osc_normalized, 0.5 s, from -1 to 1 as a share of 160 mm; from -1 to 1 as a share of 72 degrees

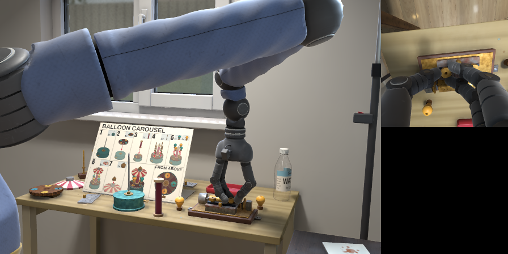R 766 -378 69, 1 1 -100, 6 100 1, 9, tips 0 -18 176, 15 16 178, -15 12 177. Camera -419 -803 446, 89 43 -14, 43 -90 2

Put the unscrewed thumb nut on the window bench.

[0.011, 0.005, 0.004, -0.004, -0.005, 0.724, 1.00, 0.000, 0.000, 0.000, 0.000, 0.000, 0.000, 0.000, 0.000, 0.000]
